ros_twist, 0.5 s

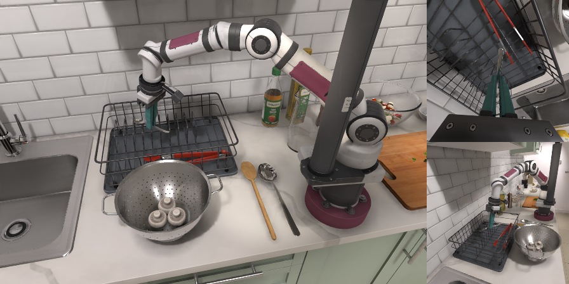R 242 525 1064, 18 17 -97, -81 58 -5, 5. Camera -530 392 1600, 78 -6 -63, -9 -100 -1

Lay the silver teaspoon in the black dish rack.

twist: {linear: {x: -0.065, y: 0.121, z: -0.147}, angular: {x: 0.11, y: 0.03, z: 0.34}}
gripper: {position: 0.000}
